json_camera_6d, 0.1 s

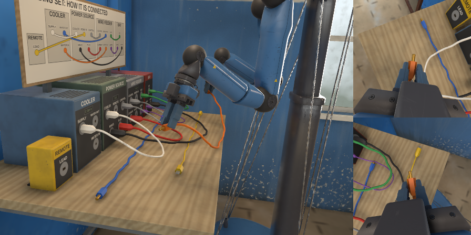R 169 -146 1511, -21 67 71, 94 -6 34, 19. L -24 17 869, -36 93 -9, -71 -21 67, 19. Base. Camera 427, 5 -96 -26
{"right": {"position": [0.169, -0.146, 1.511], "rotation": [-0.269, -0.736, 0.621, 0.940, -0.058, 0.338], "gripper": 0.019}, "left": {"position": [-0.024, 0.017, 0.869], "rotation": [-0.602, -0.308, -0.736, -0.713, -0.208, 0.670], "gripper": 0.019}, "base": [0.000, 0.000, 0.000]}

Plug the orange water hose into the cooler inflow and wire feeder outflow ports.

{"right": {"position": [0.129, -0.155, 1.493], "rotation": [-0.382, -0.723, 0.575, 0.879, -0.091, 0.469], "gripper": 0.000}, "left": {"position": [-0.047, 0.001, 0.881], "rotation": [-0.684, -0.342, -0.644, -0.601, -0.235, 0.764], "gripper": 0.000}, "base": [0.000, 0.000, 0.000]}
